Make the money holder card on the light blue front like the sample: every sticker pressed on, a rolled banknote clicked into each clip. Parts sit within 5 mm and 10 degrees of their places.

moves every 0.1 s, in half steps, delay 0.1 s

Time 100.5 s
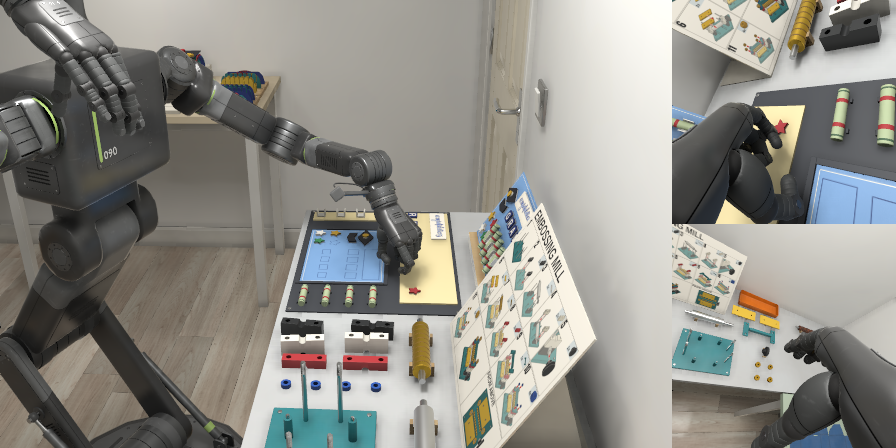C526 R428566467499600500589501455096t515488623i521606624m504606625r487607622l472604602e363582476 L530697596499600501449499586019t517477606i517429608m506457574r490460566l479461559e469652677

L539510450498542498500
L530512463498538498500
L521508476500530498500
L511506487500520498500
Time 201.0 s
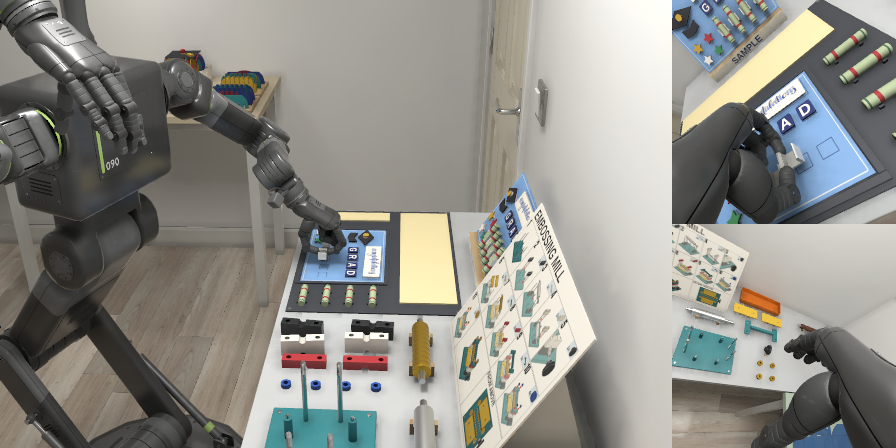C526 R428572467499600500589501455096t515488623i521606624m504606625r487607622l472604602e364588476 L489698620500600499400500508006t518468607i518440608m507455562r490457555l478458551e452659700

hold
hold
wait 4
L502510502
L504520504502502498500
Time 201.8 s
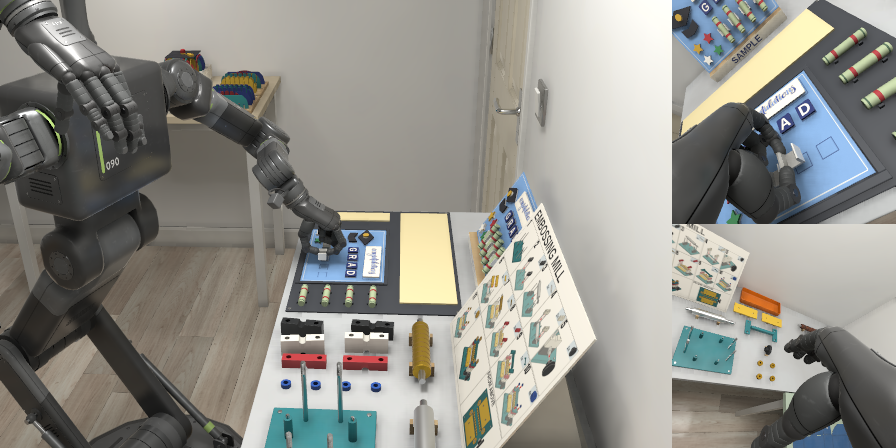C526 R427572467499600500589501455096t515488623i521606624m504606625r487607622l472604602e364588476 L489699620500600500400500508006t518468607i518440608m507455562r490457555l478458551e452659701

L502524502
L500522502
L500516500
L500512500
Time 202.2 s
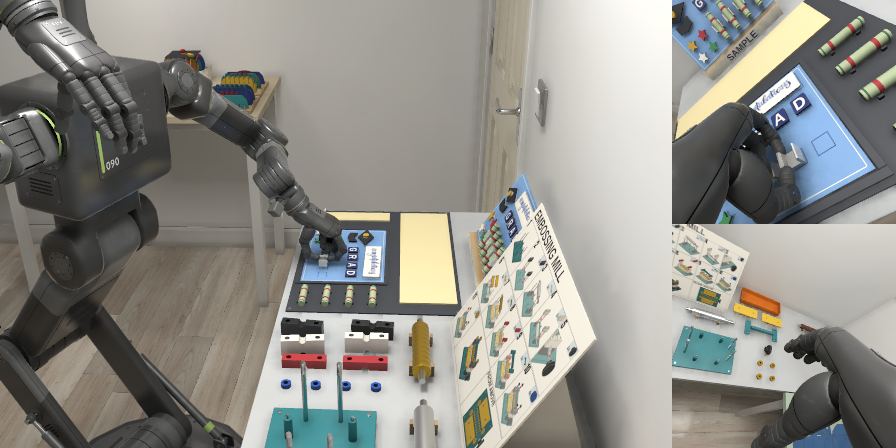C526 R428572467499600500589501455096t515488623i521606624m504606625r487607622l472604602e364588476 L490703620500600501400500509006t518468607i518440608m507455562r490457555l478458551e451660701

L500510500e502498500
L500510502
hold
hold
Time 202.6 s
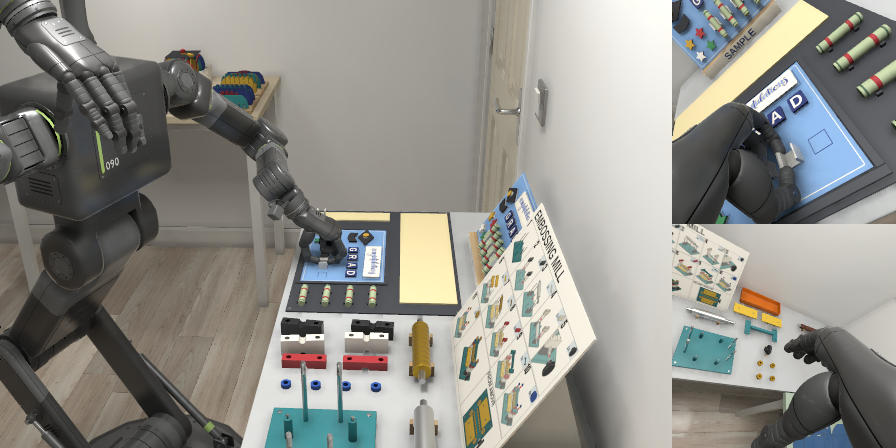C526 R427572467500600500589500455096t515488623i521606624m504606625r487607622l472604602e364588476 L490705620501600500400501509006t518468607i518440608m507455562r490457555l478458551e451660701

hold
L502502502
L502500502t499496498i501506497
Lt500499499i501502499
Lt500501500i500499500
Lt500502500
Lt500503501i499498500
Lt500503500i500497500
Lt499506501i499493500m500501502r500501501l500501501
Lt499505500m500501506r500501502
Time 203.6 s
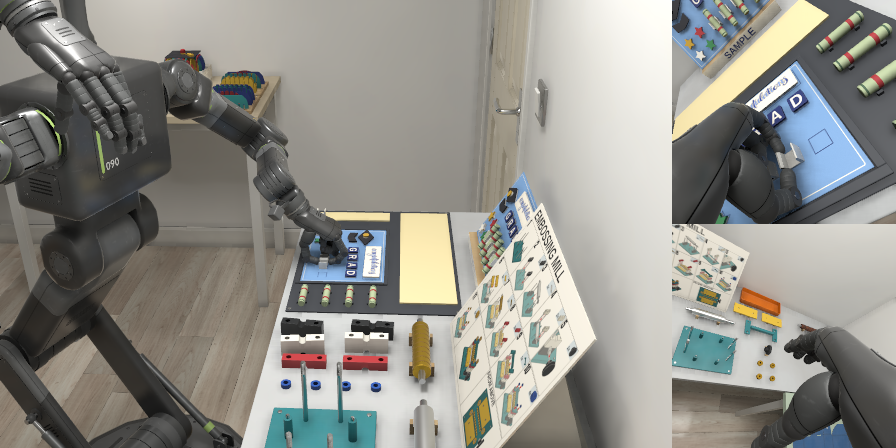C526 R427572467500600500589501455096t515488623i521606624m504606625r487607622l472604602e364588476 L490705620500600501400500509010t518471607i518438608m507455562r490457555l478458551e451660701

Lt499502500r500502506l501502505
Lt500499499m500500506r500501504l501501504
L500498500m500500506r500502507l501501506
L500496500m500500505
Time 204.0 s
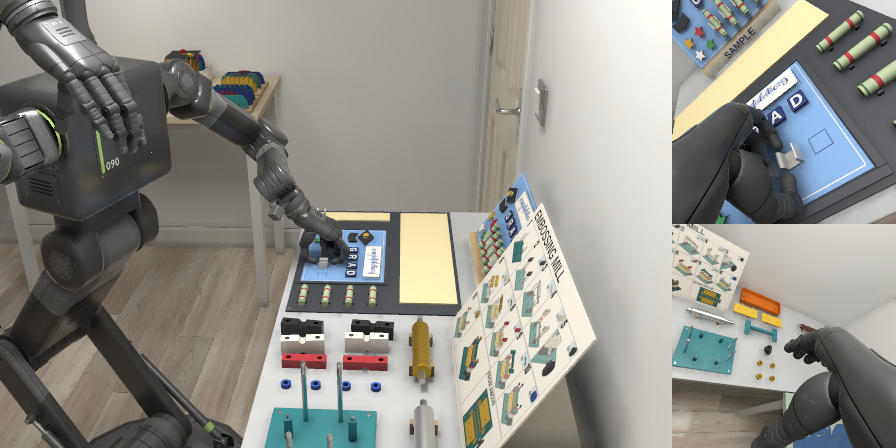C526 R427572467500600500589501455096t515488623i521606624m504606625r487607622l472604602e364588476 L490705620500600501400500509016t517475607i517432608m507456568r490459560l478460554e451660701

L500492500m500500504r500501505l501501504
L500486502r500500502l500500502
L500480502l500500501
L500476500
